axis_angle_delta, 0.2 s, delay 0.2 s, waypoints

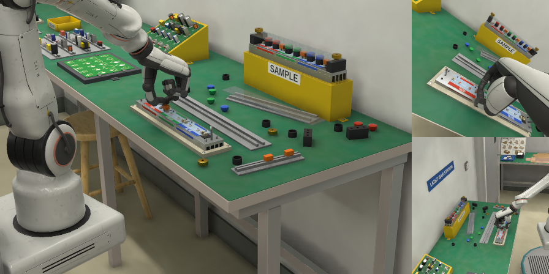R 523 125 49, 2 8 -100, 97 -22 0, 0, tips 24 56 154, 27 74 157, 9 62 97, -14 58 86, -30 57 78. Base. Camera -604 -1176 688, 64 66 -39, 71 -71 -3

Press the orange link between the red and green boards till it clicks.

position: -0.1 0.0 -1.5; rotation: -0.29 0.95 -0.09 0.6; thumb: 0.1 1.1 -0.5; index: 0.2 -1.0 -0.6; middle: 0.0 0.0 -0.1; ring: 0.0 0.1 -0.1; little: 0.1 0.0 0.0
base: 0.1 0.0 0.0
